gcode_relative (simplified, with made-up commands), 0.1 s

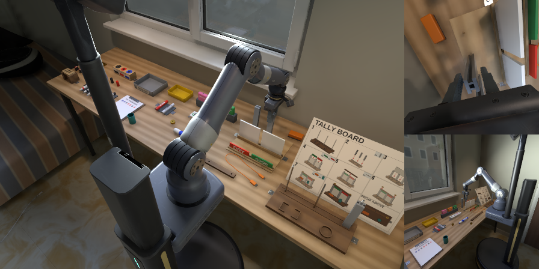R 621 -53 912, 0 -1 -100, -100 1 0, 38. Base. Camera -342 -417 1792, 54 45 -71, 61 -79 -4

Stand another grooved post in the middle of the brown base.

G91 G1 X0.0 Y-0.1 Z0.0 A0.4 B0.2 C0.0 S0.3
